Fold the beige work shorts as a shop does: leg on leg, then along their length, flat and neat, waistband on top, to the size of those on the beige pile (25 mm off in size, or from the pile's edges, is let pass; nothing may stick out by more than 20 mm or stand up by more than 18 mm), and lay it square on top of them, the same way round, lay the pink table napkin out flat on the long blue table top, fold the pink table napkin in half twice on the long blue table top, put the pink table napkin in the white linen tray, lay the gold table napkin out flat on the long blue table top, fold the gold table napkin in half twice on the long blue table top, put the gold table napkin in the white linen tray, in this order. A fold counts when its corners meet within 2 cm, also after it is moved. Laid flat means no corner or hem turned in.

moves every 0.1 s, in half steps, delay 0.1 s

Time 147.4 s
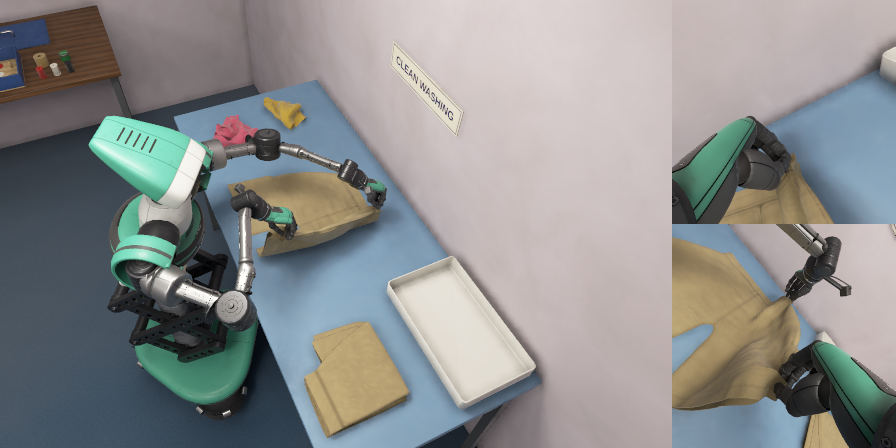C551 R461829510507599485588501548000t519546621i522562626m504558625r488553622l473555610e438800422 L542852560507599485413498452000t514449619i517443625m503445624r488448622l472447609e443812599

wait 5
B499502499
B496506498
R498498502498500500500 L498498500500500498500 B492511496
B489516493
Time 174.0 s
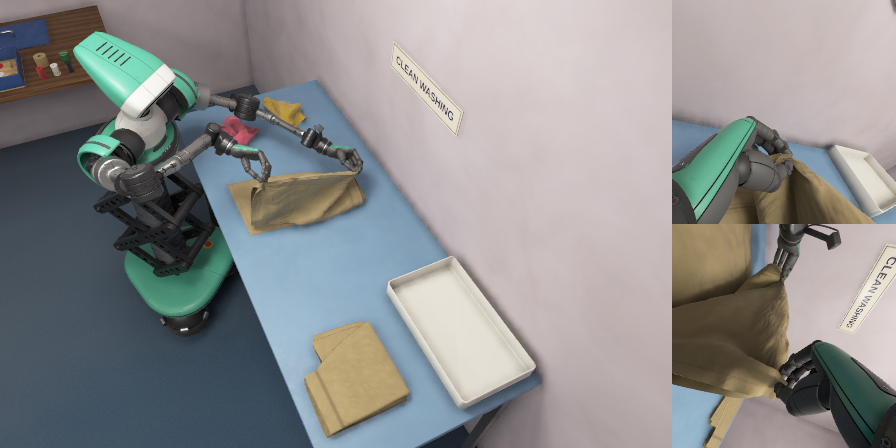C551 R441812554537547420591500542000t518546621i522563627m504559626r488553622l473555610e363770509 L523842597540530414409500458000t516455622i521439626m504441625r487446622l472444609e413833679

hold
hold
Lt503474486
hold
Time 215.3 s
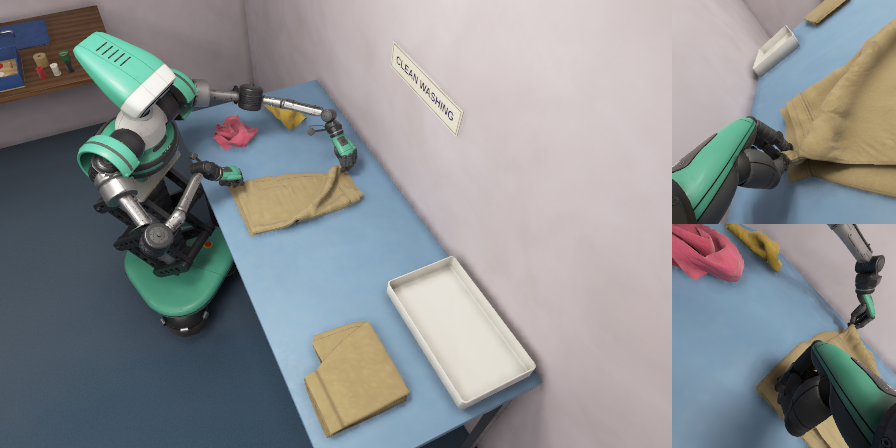C551 R403875606506600506576491564000t521544580i517548625m506544574r490540566l478539560e358834506 L514869628510598484445519581000t515447619i526447625m504449624r487451622l472449609e418821679

R488500507 L509504509483506489500
R490500505 L507502508485506489500
R492498505 L505502508487504491500
R492500505 L504502506490504493500
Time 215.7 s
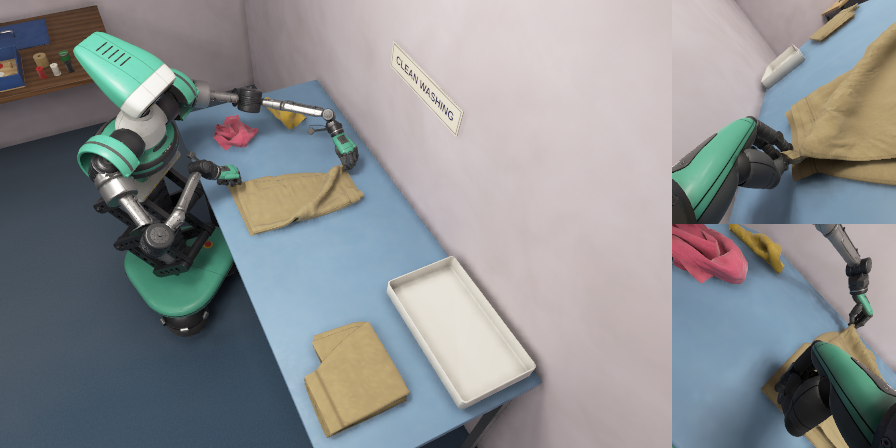C551 R401875608506600506576491564000t521544580i517548625m506544574r490540566l478539560e358834506 L516870630517595473451532581000t515446619i526447625m504449624r487451622l472449609e417825679

L504502504492502495500
R496500500
hold
hold
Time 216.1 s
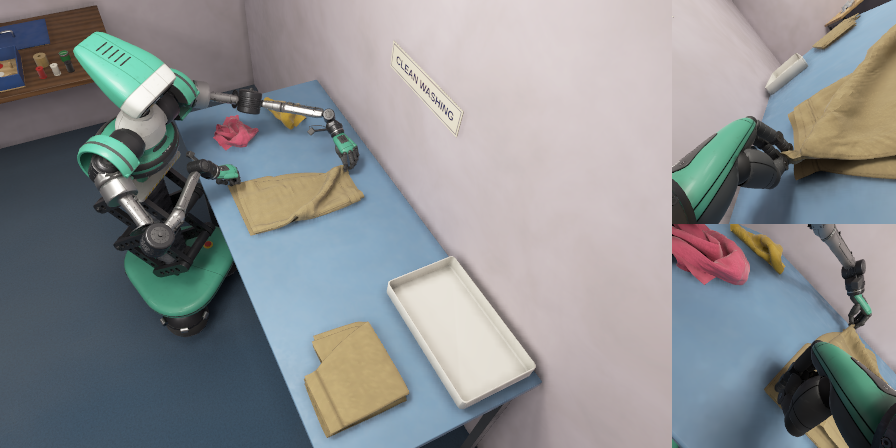C551 R400875608506600506576491564000t521544580i517548625m506544574r490540566l478539560e358835507 L517871630520593468453538580000t515446619i526447625m504449624r487451622l472449609e417826679

hold
R500496502 L500498500502500502500t503485492i494514494r500499500l500499500
R500490504 L500498500504498502500t502497499i494507497m500501499r500496500l500496500
R498484504 L498498500506498504500t500514504i495497499m500493501r500493500l500492500
R498480506 L498500502508498505500t500517505i497497500m500494501r500493500l500494500
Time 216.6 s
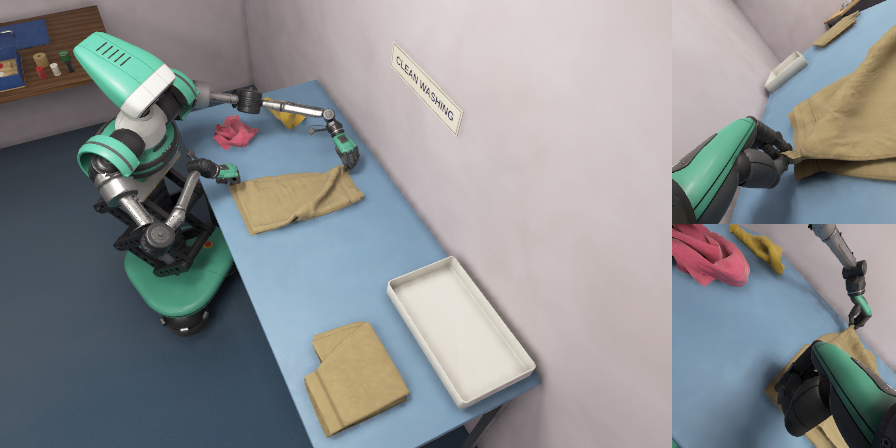C551 R400874608506600506576491564000t521544580i517548625m506544574r490540566l478539560e359835507 L517870630519593470452536580000t514447619i524446625m504448624r487449622l472447609e417826679

R502474506 L498498500510496507500t501525506i498491501m500491502r501493499l500493500e506482504
R506470504 L498498496512496507500t502522505i497497500m500495501r500494500l500495500
R510472503500506500500 L498498496510496507500t501513502i499492500m500492501r500491500l500491500
R514474503500510500500 L496498496510494507500t500501500i500499500m500498500r500495500l500496500
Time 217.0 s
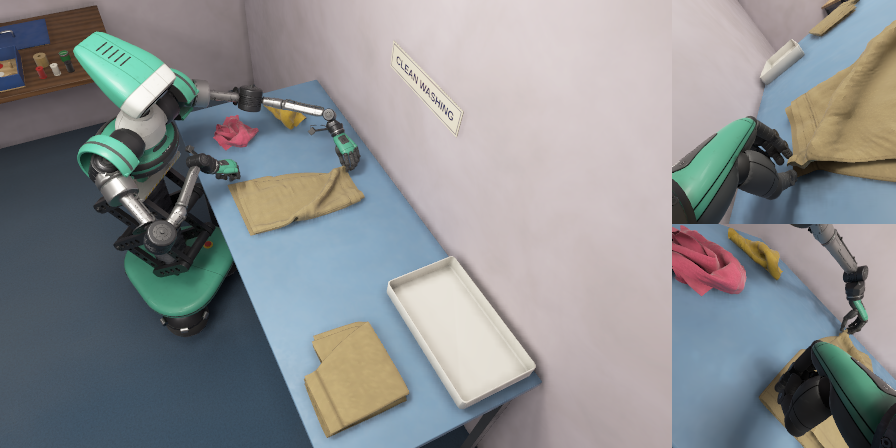C551 R401869609506600506577491564000t521544580i517548625m506544574r490540566l478539560e361833508 L516870631515596478448527581017t515471625i520438626m504440625r488440621l473438609e418823679

R522476503500512500500 L496500496510494507500t499502499i501494500m500493500r500492500l500492500
R528478502500514500500 L496498496510494505500t500499499i500499500m500498500r500498500l500498500
R532480502500514500500 L494500494508494505500t500503500i500496500m500495500r500496500l500495500
R534482500498512500500 L494500496506496506500m500498500l500498500
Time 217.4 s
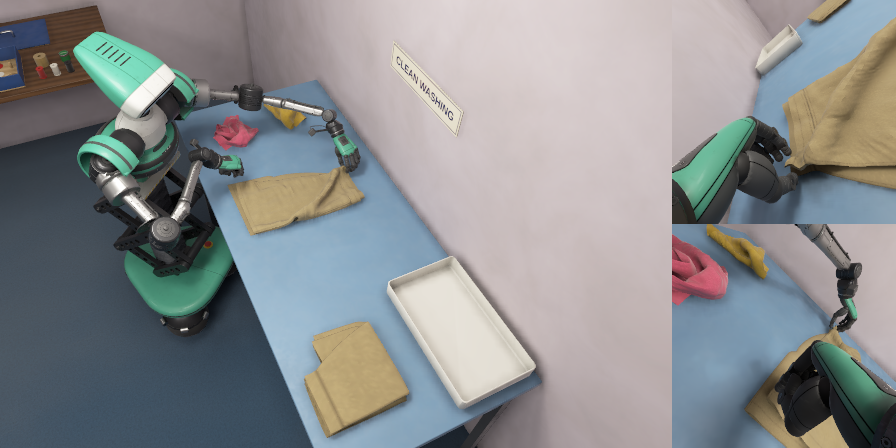C551 R406864610507600505582491556000t521544580i517548625m506544574r490540566l478539560e364831510 L515871630511598485443518580024t515473624i521434625m504434625r488433621l473431609e418821679

R536482502500512498500 L496500496506496506500m500498500l500498500
R538484502500512498500 L496500494508496505500i500499500m500499500r500498500l500499500
R536486502500510500500 L496502494508496505500t500501500i500499500
R536490502500510500500 L496502496506496506500m500499500l500499500
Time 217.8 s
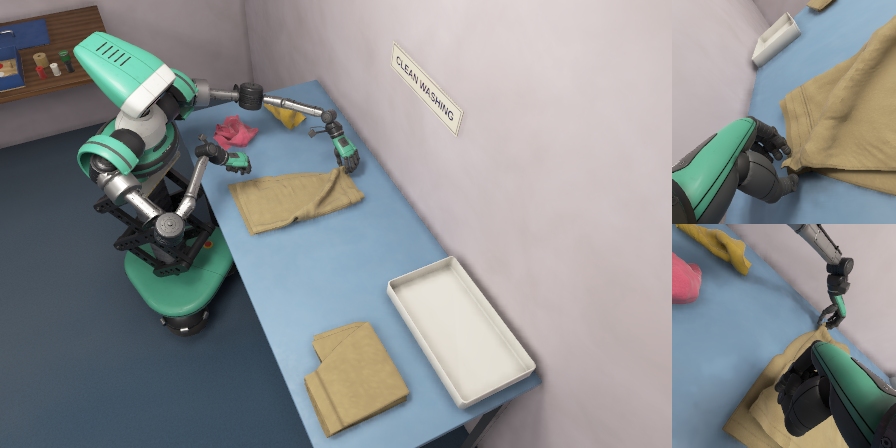C551 R414860610508600504587491549000t521544580i517548625m506544574r490540566l478539560e368829514 L514871629507599491440511579028t515475625i521432626m504432625r488431621l473429609e419820679

R538492504500512500500 L496502496506494506500
R538494504500512500500 L498500498508494505500
R538496504e511502517 L498500498506496504500
R538500504 L498502500504498504500
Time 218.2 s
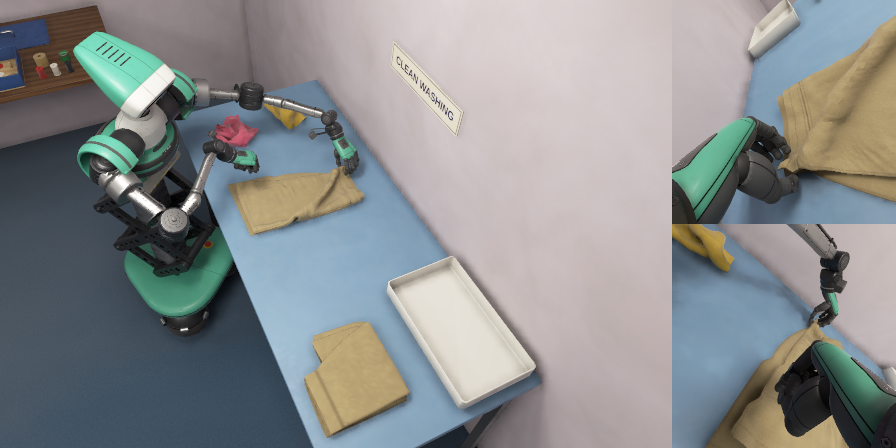C551 R422859611507600504590492542000t521544580i517548625m506544574r490540566l478539560e371828517 L513872629503600496437505577029t515475625i521431626m504431625r488430621l473428609e420819678

R538502504 L496504502502498504500
R540502503 L498502502502496502500
R538502506 L496504502502496502500
R538502506 L496504504504498502500
